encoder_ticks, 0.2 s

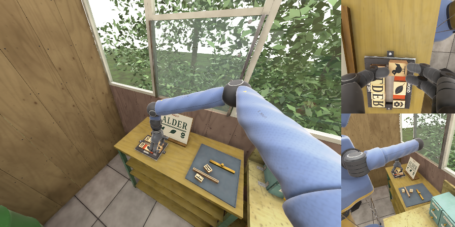R joints 92 3 -110 92 -70 1 21, 689 165 926, -1 -1 -100, -93 38 0, 38, tips 0 -31 159, 15 29 160, -15 29 160. Torso joints 823. Camera 146 8 1655, 81 10 -58, 12 -99 0
3094,2082,793,3093,1247,2063,2285,38,0,-31,159,15,29,160,-15,29,160,823

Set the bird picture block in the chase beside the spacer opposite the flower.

3084,2057,786,3068,1257,2057,2281,23,0,-26,157,15,26,159,-15,25,159,821
